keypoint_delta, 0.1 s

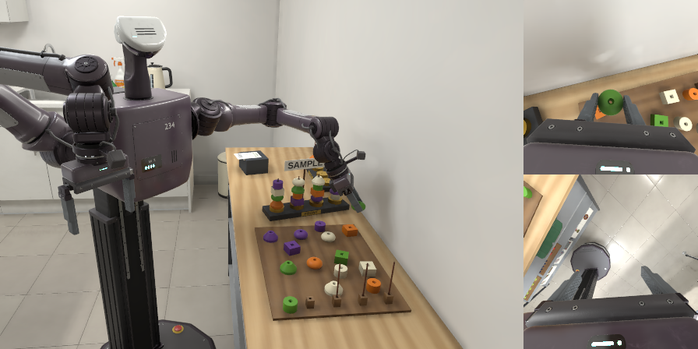R -301 384 684, 0 100 0, -62 0 -78, 110. L 334 570 1137, 56 82 -13, -22 0 -97, 45. Base. Camera 702, 1 38 92, 100 -3 0

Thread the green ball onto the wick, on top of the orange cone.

R500500500500500500500500500 L503481548506501517495501499 B500500500
